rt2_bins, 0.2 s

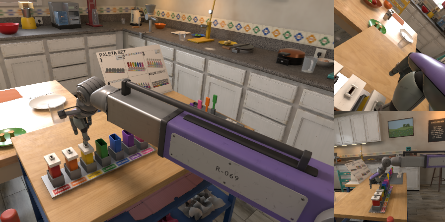R 762 191 118, -1 -1 -100, 100 3 -1, 36, tips 14 10 121, 15 86 123, 7 36 86, -8 32 78, -19 32 70. Base. Camera 39 409 589, 68 -57 -46, -62 -78 4

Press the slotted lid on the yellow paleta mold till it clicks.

0 128 128 128 128 128 128 152 128 128 128 128 128 128 128 128 128 128 128 128 128 128 128 128 128 128
